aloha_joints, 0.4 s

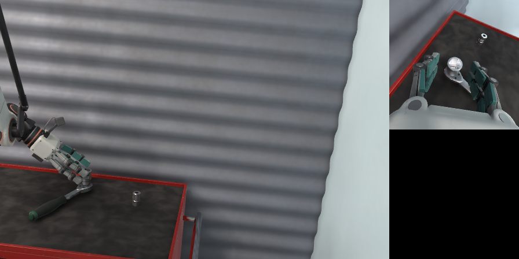R joints -55 46 146 -52 87 -92, 558 400 70, 67 -42 -61, -53 -85 0, 72. Torso joints 206. Camera 11 -696 588, 65 70 -29, 75 -66 9
[-0.953, 0.797, 2.542, -0.911, 1.518, -1.605, 0.60, 0.206]

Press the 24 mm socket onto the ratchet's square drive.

[-1.018, 0.691, 2.443, -0.911, 1.565, -1.560, 0.98, 0.206]
